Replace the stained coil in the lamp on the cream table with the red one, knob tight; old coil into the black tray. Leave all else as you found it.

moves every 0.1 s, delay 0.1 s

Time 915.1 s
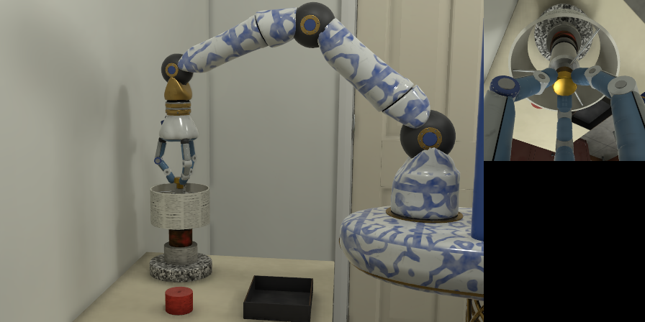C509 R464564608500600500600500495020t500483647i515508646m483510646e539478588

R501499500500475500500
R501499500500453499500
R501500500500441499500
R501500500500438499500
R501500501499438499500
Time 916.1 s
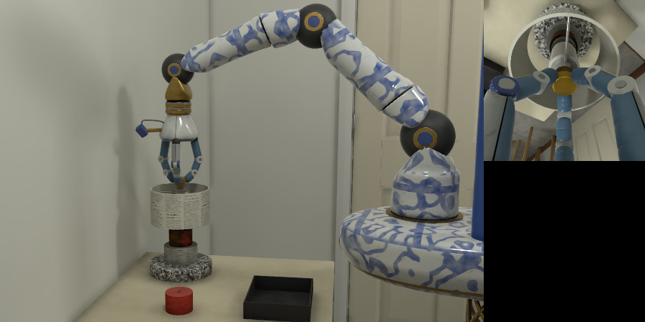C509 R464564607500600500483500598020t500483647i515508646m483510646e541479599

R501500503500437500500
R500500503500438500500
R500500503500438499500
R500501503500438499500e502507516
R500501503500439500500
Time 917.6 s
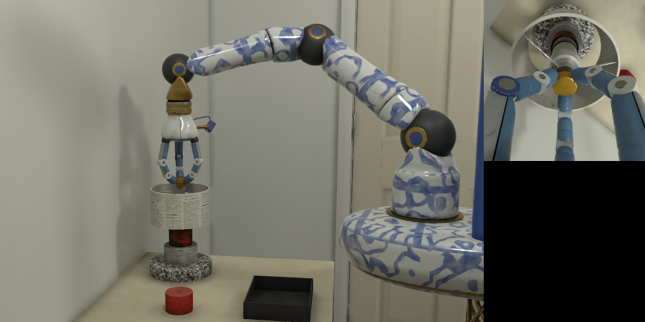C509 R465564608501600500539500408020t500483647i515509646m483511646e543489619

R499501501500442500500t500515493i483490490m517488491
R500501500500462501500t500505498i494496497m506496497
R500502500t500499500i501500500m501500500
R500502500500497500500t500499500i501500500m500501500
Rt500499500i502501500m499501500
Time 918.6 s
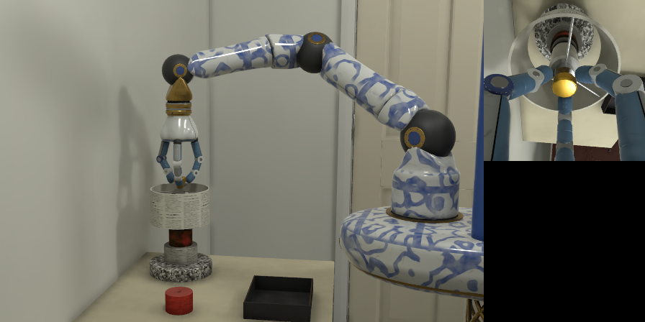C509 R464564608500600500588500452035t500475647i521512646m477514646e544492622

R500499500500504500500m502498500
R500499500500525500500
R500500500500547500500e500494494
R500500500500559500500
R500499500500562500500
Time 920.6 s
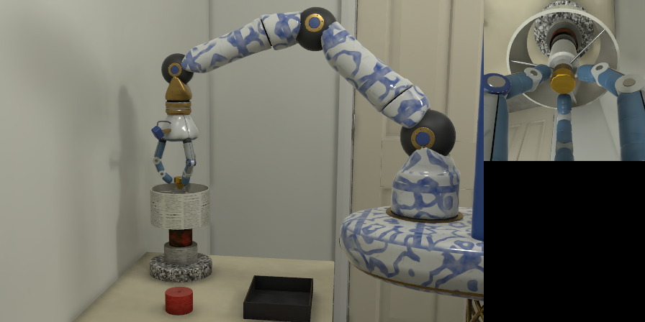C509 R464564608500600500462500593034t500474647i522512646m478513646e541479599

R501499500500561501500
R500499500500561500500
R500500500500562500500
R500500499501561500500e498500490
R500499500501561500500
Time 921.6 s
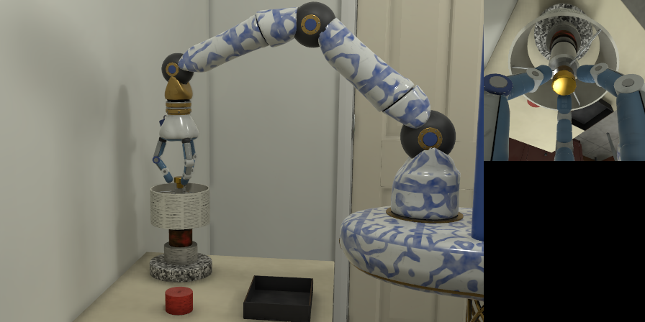C509 R464564608500600500600500496029t500478647i519511646m480511646e539478588

Rt500505500i496498500m499500500
Rt500501500i496498500
Rt500502499i499500500m502499499
Rt500509496i491495495m512493495
Rt500515493i485491491m519489491
Rt500515493i484490491m518489491
Rt500515493i484490491
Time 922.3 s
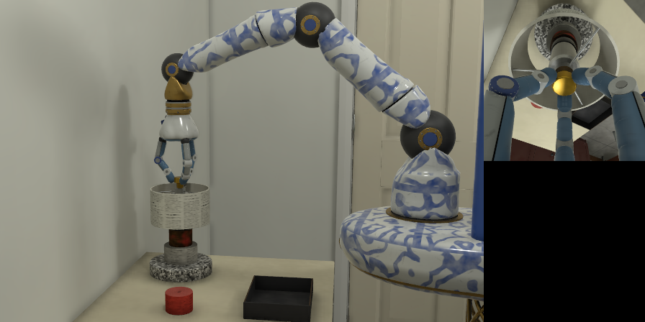C509 R464564608500600500600500495021t500482647i515509646m483510646e539478588

Rm517489491
Ri483490490m518489490
hold
Rt500516492i482490489m519488489
R500499500500496500500t500517492
R500499500500476500500i481489489m520488489
R500499500500453499500t500517491i481489488m521488488
R501499500500440499500t500518491i480488487m522487487
R501500500500439500500t500519490i478487486m524486486
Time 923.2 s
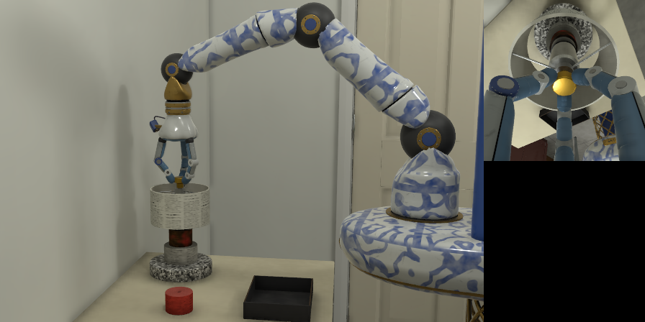C509 R464564608501600500587499550021t500482646i515509646m482510646e539478591

R501500501499439500500e504500515
R501499501500438499500
R501500501500439499500m523487486
R501500501500439500500
R501500502499439500500
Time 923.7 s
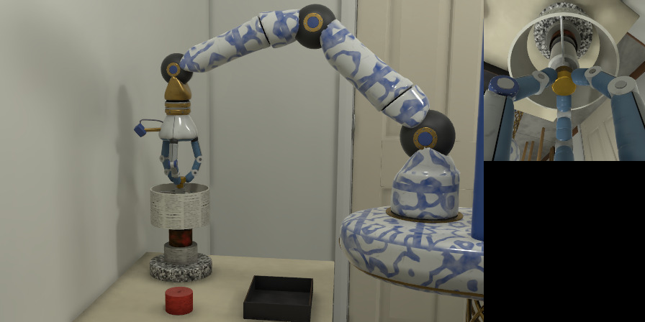C509 R464564608500600500493500600021t500482647i515509646m482510646e541478597

R501500502500438499500e504504517
R501500502500438499500
R501500503500439500500
R501500503500439500500
R500501503500439499500
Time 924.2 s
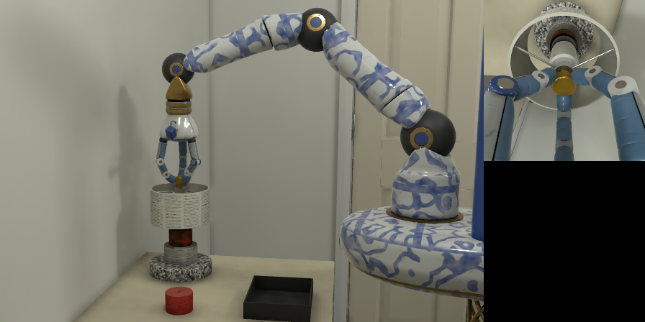C509 R464564608499600500407499537021t500482646i515509646m483510646e543480604

R500501502500439499500
R500501502500438500500
R500501503500439500500e502508516
R499501502500439499500
R499501502500438499500
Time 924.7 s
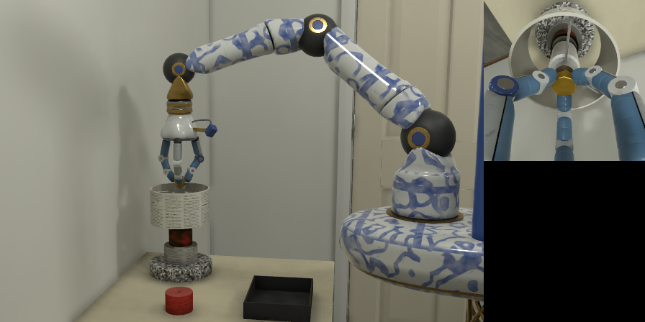C509 R464564608500600500426500433021t500482646i515509646m483510646e543484611

R499501502500438500500
R499501502500439500500
R499501502500439500500e500511515
R499501501500439500500
R499501501500439500500
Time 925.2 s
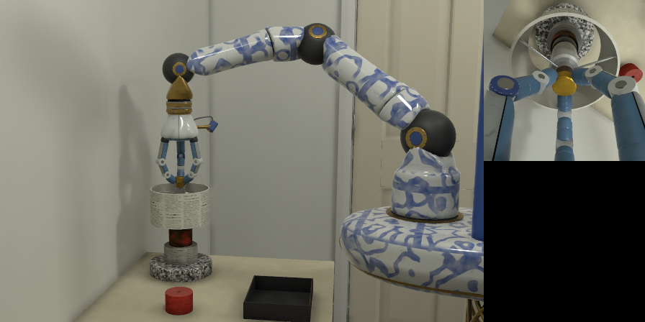C509 R465564608500600500529500404021t500483646i515509646m483510646e544488618

R499501501500438500500
R499501501500442500500t500514493i484489490m518489490
R499501501500464500500t500505498i494496497m507496497
R499501500500486500500t500499500i501500500m500501500
R500502500t500499500i501500500m500501500
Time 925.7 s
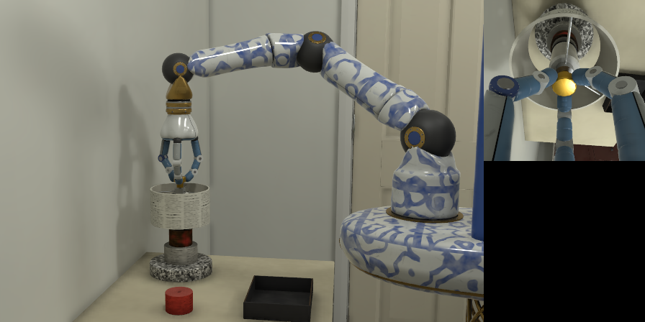C509 R464564608500600500588500452023t500482647i516510646m481511647e544492622

Rt500498500i501500500m499501500
Rt500498500i502501500m499501500
R500500500500500500500t500494500i504502500m496502500
Ri505502500m496502500
Rm497501500
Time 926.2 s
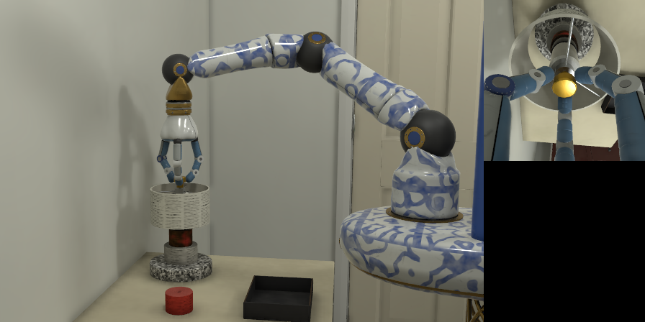C509 R464564608500600500588500452033t500476647i520512646m478514647e544492622

Rm500499500
R500500500500504500500e500502502
R500500500500525500500e500499499
R500500500500548500500
R500499500500559500500
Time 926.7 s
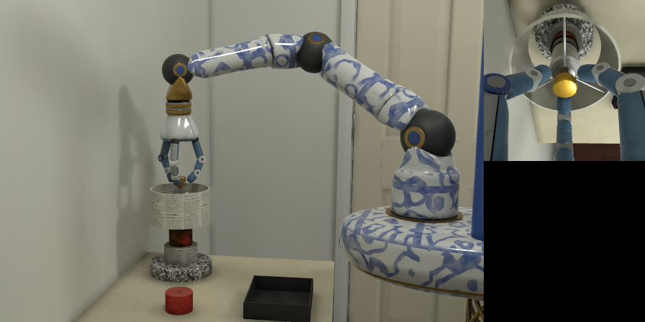C509 R464564608500600500566500425035t500475647i522512646m478513647e544491621

R500499500500561500500
R500499500500561500500
R500499500500562500500
R500499499500562500500e500492489
R500499500500561500500
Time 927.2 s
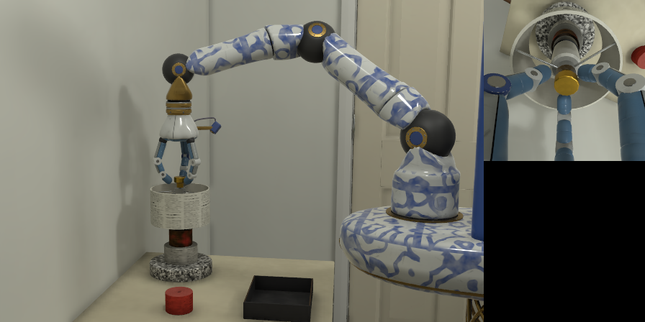C509 R464564608500600499461499408035t500475647i522512646m478513647e543485614

R500499501501561500500
R500499500500561500500
R500499500500562500500
R500500500500561500500
R500500499500562500500e499495489
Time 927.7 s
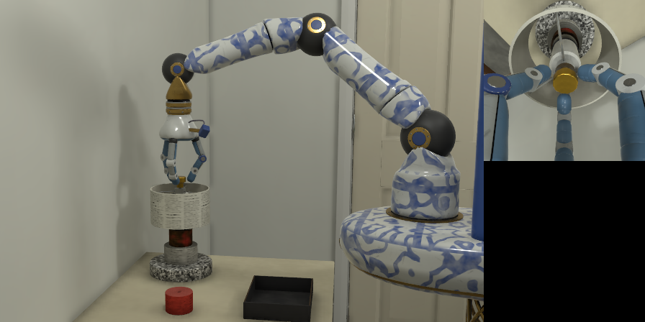C509 R464564608500600500400500495035t500475647i522512646m478513647e542481607

R501500499500561500500
R501499500501561500500
R500499500501561501500
R500499500501562501500
R500500501500562500500
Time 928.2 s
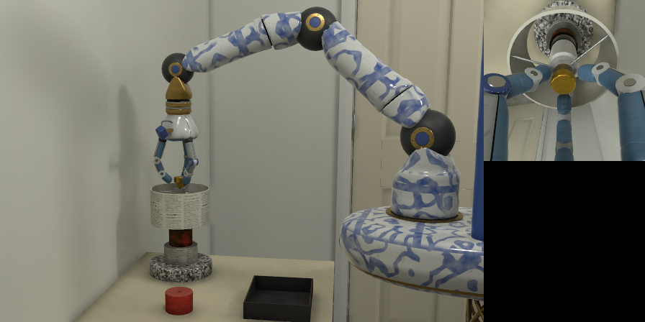C509 R464564608500600500452500588035t500475647i522512646m478513647e541479600

R500499500500562500500e498498490
R500500500500561501500
R501499500501560501500
R500499500501561500500
R500500500500562500500
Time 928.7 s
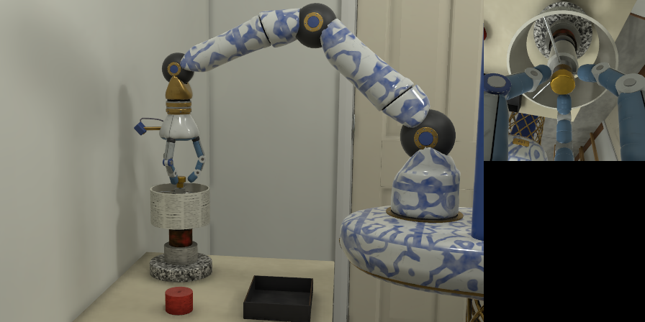C509 R464564608500600500558500581035t500475647i522512646m478513647e540478593

R500500500500561501500
R500500500501561501500
R500499499501557500500t500503500i498499500m503499500e498501490
R500500500500537500500t500505500i496498500m505498500
R500500501500514500500t500505500m505498500
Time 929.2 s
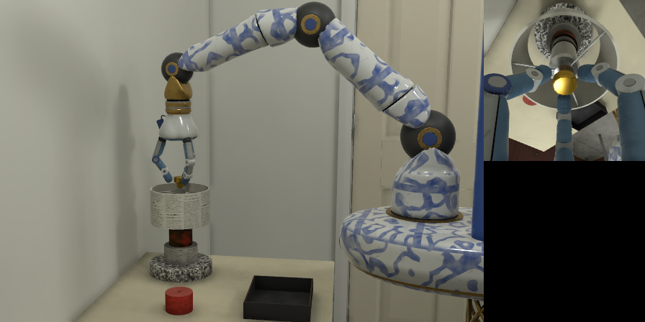C509 R464564608500600500600500497030t500477647i521512646m480512647e539478588

Rt500505500i496498500m504497500
Rt500505500i496498500m500499500
Rt500501500i496498500
R501500500500500500500t500501499i499500500m502498499
Rt500508496i492495495m512493494
Rt500515493i485491491m519489490
Rt500516493i484491491m519490490
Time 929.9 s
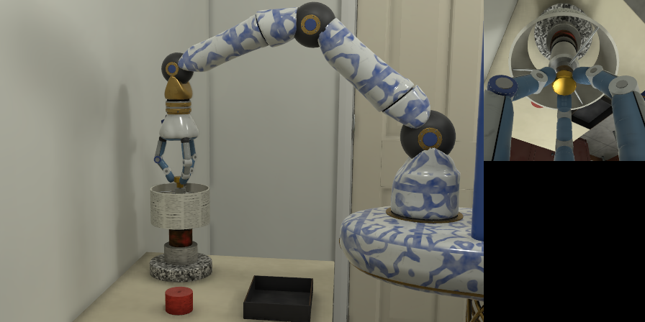C509 R464564608500600500600500495022t500482646i516509646m482510646e539478588

hold
hold
R500499500500475500500t500514494m517489491
R500499500500450500500
R501499500500439499500t500516492i482490490m520488489
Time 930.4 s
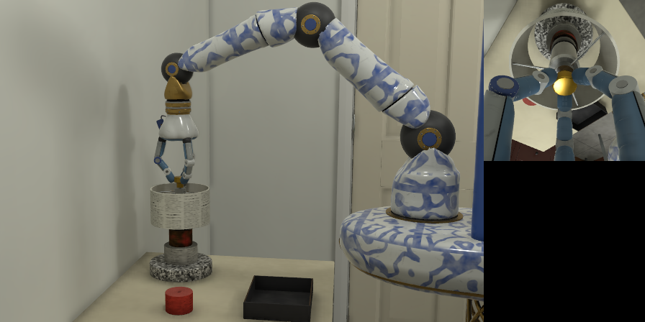C509 R464564608500600500595500530021t500482646i515509646m482510646e539478590

R501500500500439499500t500518491i481488488m522487487
R501500501500438499500t500520489i479487486m524486485
R501500501499439500500
R501500501499439500500e504501516
R501500502500439499500t500519490
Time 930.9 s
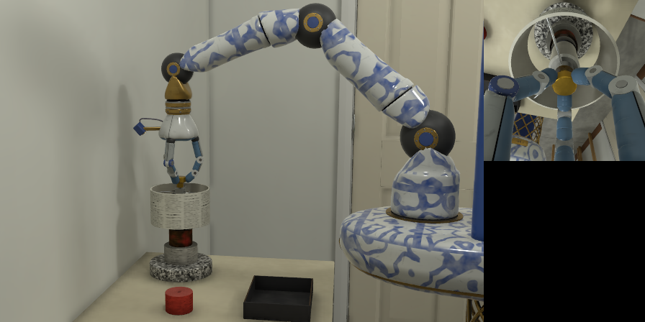C509 R464564608500600500516500599021t500483646i516509645m483510646e541478596

R501500502500438499500
R500500502500439500500
R500500502500439500500
R500500502500438500500e503504516
R500500502500439499500
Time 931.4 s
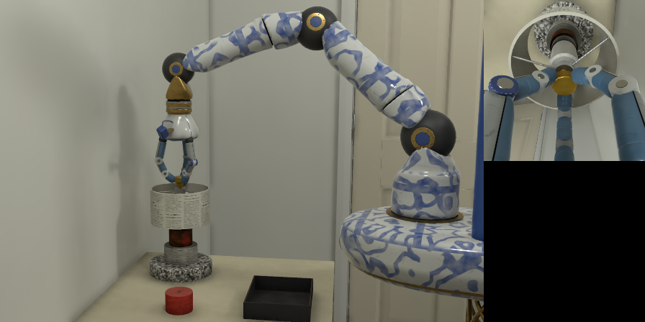C509 R464564607500600500417499556021t500482646i516508645m483510646e542480603

R500500503500439499500
R499500502500439500500i478489487
R499500502500439500500
R500501502500439500500m522485486e501508516
R500501502500438500500
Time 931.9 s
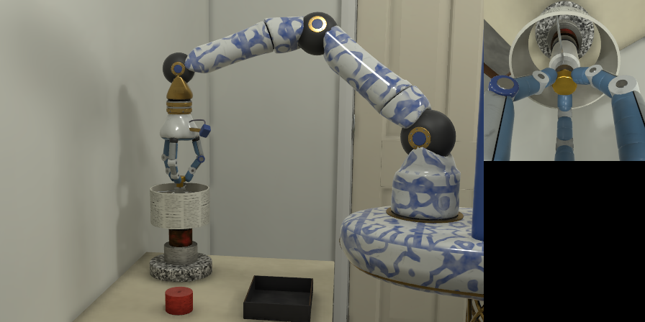C509 R465564608500600500413500450021t500482646i516508645m484510646e543482610

R499501502500439500500
R499501502500439499500
R499501501500439499500
R499501501500439500500e500511514
R499501501500439500500
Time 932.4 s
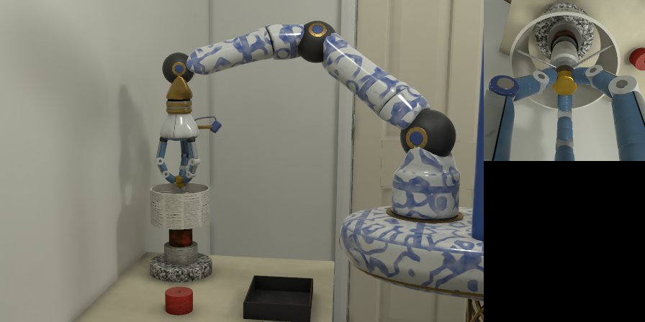C509 R465563608500600500506500400021t500483646i516509646m484510646e544487617

R499501501500438500500
R499501501500439500500
R500501501500442500500t500515493i483491491m517487490
R500502501500463500500t500505498i494497497m506495497e500509509
Rt500499500i501500500m500501500
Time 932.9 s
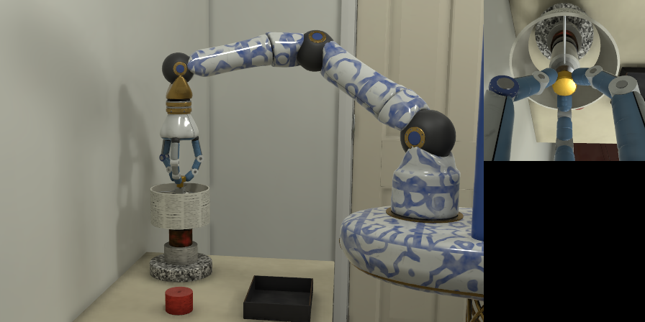C509 R464563608500600500587500450021t500482646i515509646m482510647e544492622

R500502501500498500500t500499500m500501500
Rt500498500i502500500m500501500
R500501500t500498500i502500500m500501500
Rt500494500i505502500m497502499
hold
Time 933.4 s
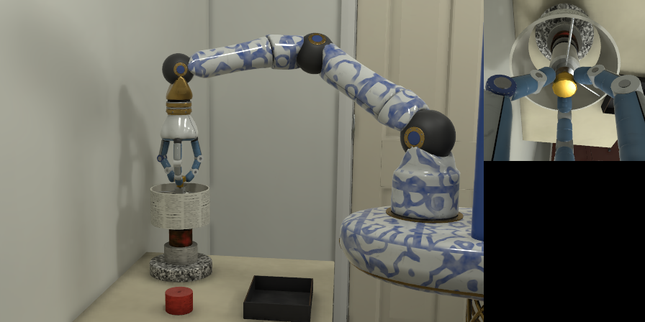C509 R464564608500600500588500452029t500478647i519511646m479512647e544492622

hold
Ri501501501m499500500
R500500500500504500500
R500500500500525500500
R500499499500547500500
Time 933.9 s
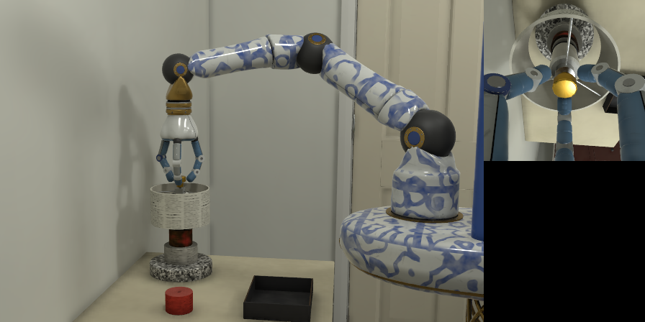C509 R464564608500600500580500440035t500475647i522512647m477513646e544492622

R500499500500558500500
R500499500500560500500
R500499500500561500500
R500499500500561500500e500492490
R500499500500561500500
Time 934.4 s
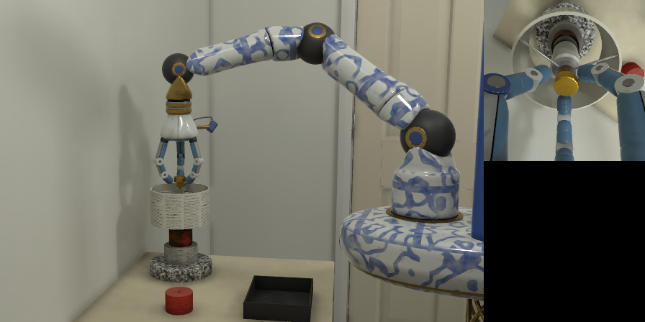C509 R464564608500600500483500401035t500475647i522512647m477513646e544486615

R500500500500561500500
R500499500500561500500
R500499500500561500500
R500499500500561500500
R500499500500561500500e499495489
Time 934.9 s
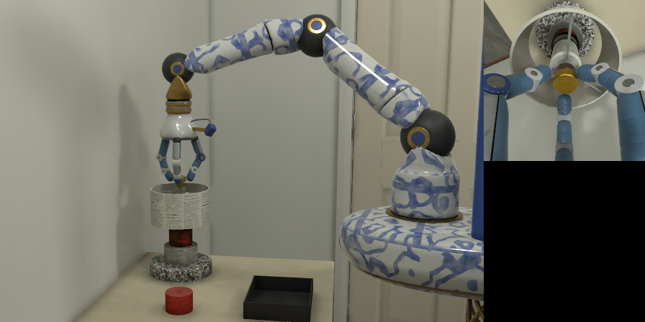C509 R464564608500600500404500472035t500475647i522512647m477513646e543482608

R500499500501561500500
R501499500501557500500t500503500i497498500m502499500
R500500499500536501500t500505500i495497500m504498500
R500500500500514501500t500505500
R500500501500502500500t500505500i495497500m504498500
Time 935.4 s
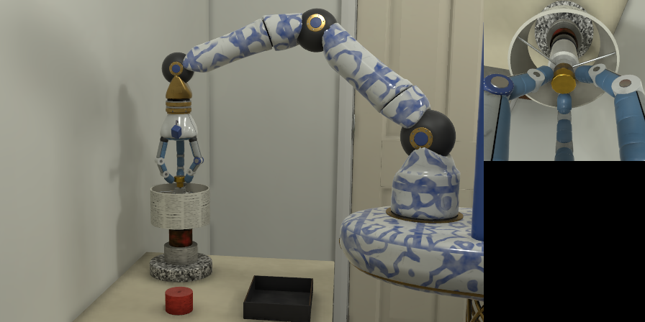C509 R464563608500600500412500547028t500478647i518510647m480512646e542480604

Rt500499500i499500500m504498501
R500500500m504498500
Rt500499499m504497500
Rm505497499
Rt500505498i493496497m506496497
Rt500513495i484490491m514492491
Rt500519491i476486485m522487485
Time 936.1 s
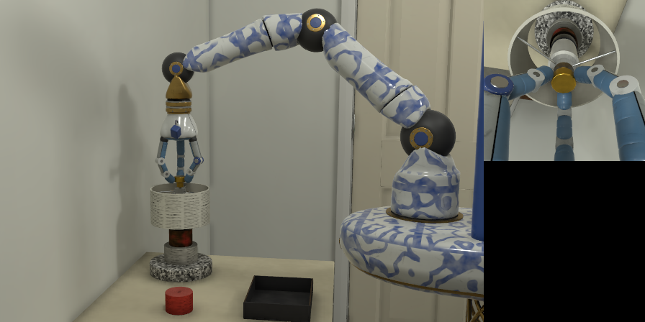C509 R464563608500600500412500547023t500479646i517510647m485509647e542480604

Rt500514494i481490490m517490490
Ri482490491m516490491
Rt500513495
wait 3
R500500500500476500500
R500500500500451500500
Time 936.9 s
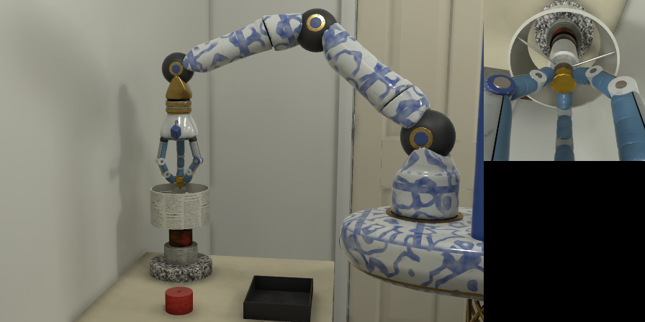C509 R464563608500600500406500535021t500480646i515510647m485508646e542480604

R501499501500440500500t500514493i483488489m518490489e503506516
R501500501500438500500t500516492i481487487m521489487
R501500501500439499500t500517491i478485485m523488485
R501499501500440499500t500518491i477485484m524487484
R501499501500439500500
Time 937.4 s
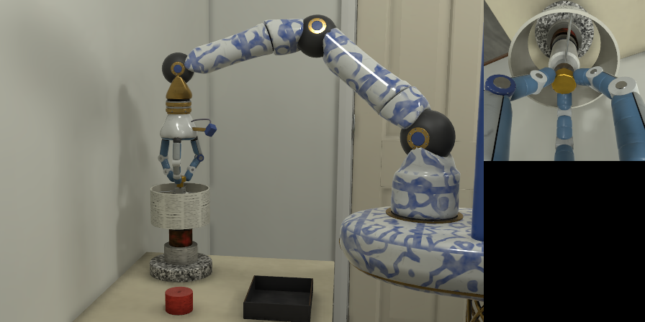C509 R464563608500600500427500432021t500481646i515511646m485509646e543484611

R501499502500439500500
R501500502500438500500e501510515
R500500502500439500500
R500500502500439500500i477484484m523487485
R500500502500440500500
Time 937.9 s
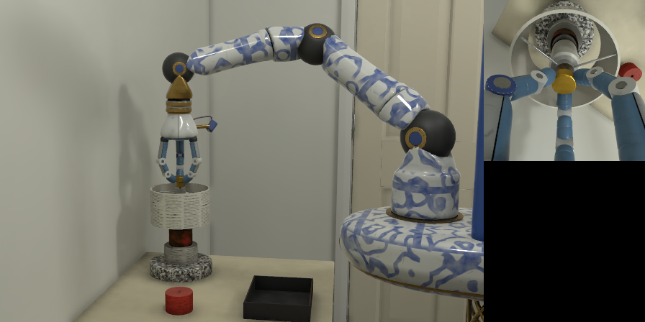C509 R464563608500600499529499404020t500481646i515511646m485509646e544488618

R500500502501439500500e500512513
R500500503501443500500
R500499502500464500500
R500498502500486500500
R500497501
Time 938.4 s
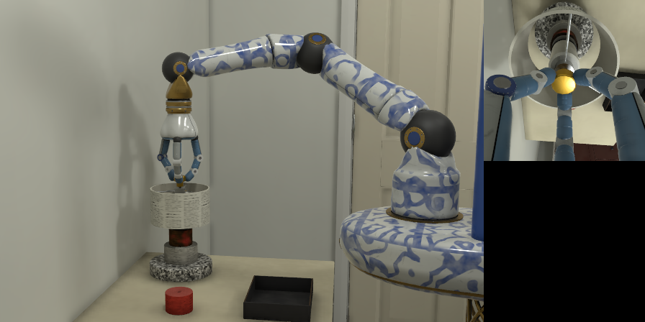C509 R464563608500600499588499452020t500481646i515511646m485509646e544492622

R500497501
R500497501
Ri478484485m523488485
hold
hold
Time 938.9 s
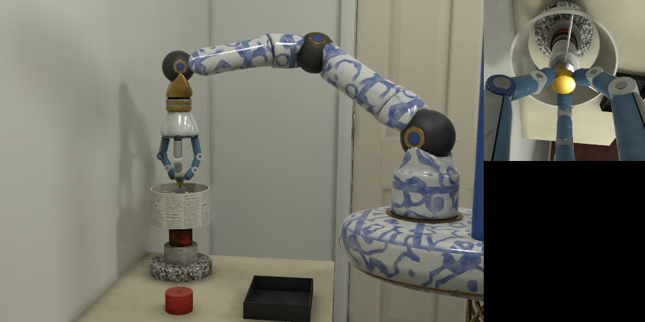C509 R464562608500600499588500453021t500481646i515510646m485509646e544492622

R499495502m524488484
R500489501
R501479500
R502472496500502500500t499512495i483488490m517492491
R506473489500504500500t499513494i483487489m518491490
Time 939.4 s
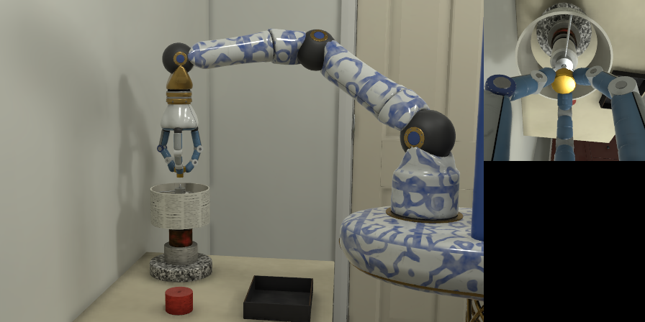C509 R465554608500600500588500452021t500480646i516510646m486509646e545489620

R512481480500505500500t499515492i480486487m520490488
R518497469500506500500t499518491i478485485m522489486
R522514462500508500500t499519491i477485485m523488486
R524528460500508499500t499518491
R523534462499507499500t499518491e504495498
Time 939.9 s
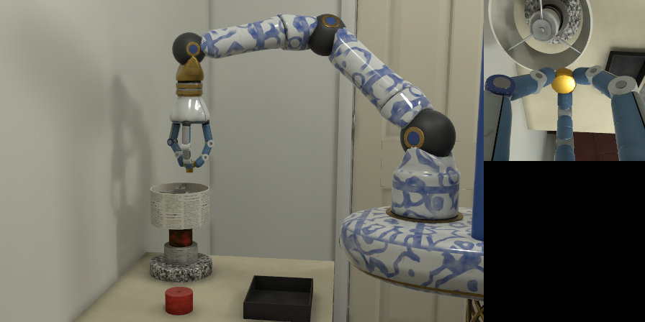C509 R474557592500600501581500441020t500480646i516509646m486509646e550481617

R521537465499506500500e499499498
R521540466499507500500
R519543470500506500500
R515547474500506500500
R510551483499504500500
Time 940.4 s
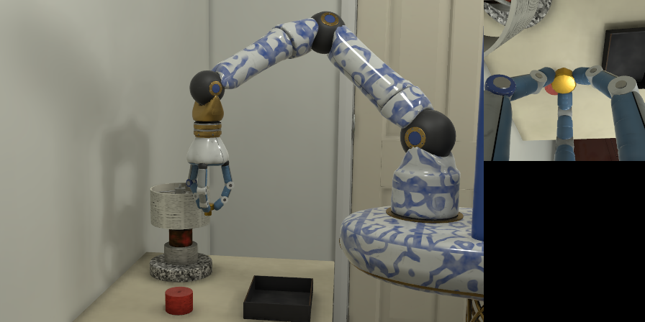C509 R484579575500600501574500432020t500480646i516509646m486509646e547482614

R506553491499502500500
R503555496
R501553499t499518491i476486485m522488486e479527501
R501548500e481527501
R501542501e484524499
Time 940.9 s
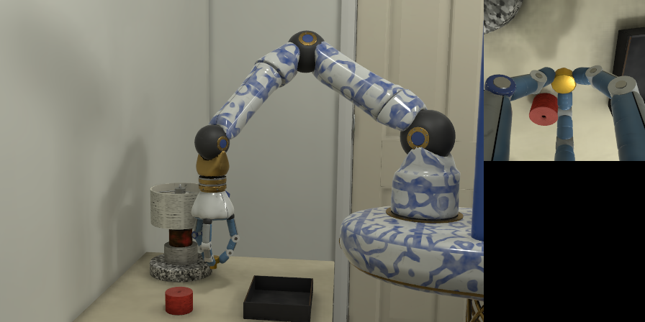C509 R486607573501600500572499431020t500480646i516510646m486509646e536495613

R500530500e488517498
R499518500
R500508501
R500504501t499514493i482489489m517491490
Rt500505498i493496497m506497497
